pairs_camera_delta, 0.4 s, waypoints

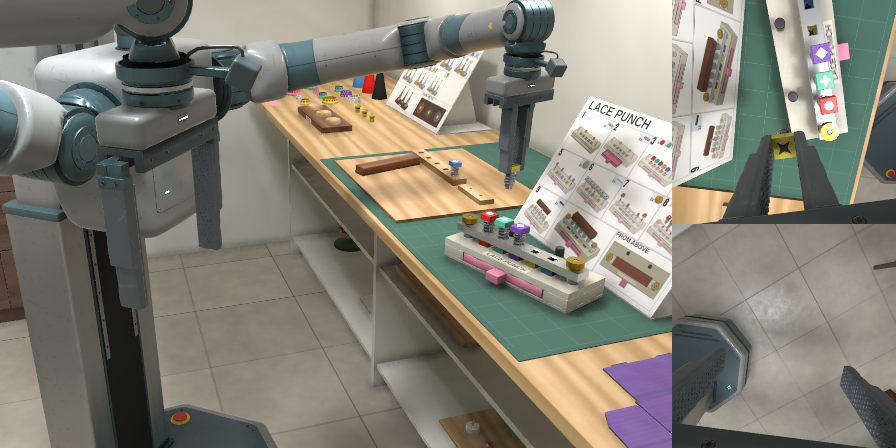R -162 40 705, 0 92 39, -35 36 -86, 128. L 326 -110 1300, -1 92 40, -83 21 -51, 23. Base. Camera 1382, 0 -92 -39

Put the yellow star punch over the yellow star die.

R: position x=+0 y=+0 z=+0 rotation rx=+0.0 ry=+0.0 rz=-0.1 | L: position x=+15 y=+45 z=-105 rotation rx=-0.2 ry=-1.4 rz=-1.1 grip=-23 | base forward=+0 left=+0 turn_left=+0.0
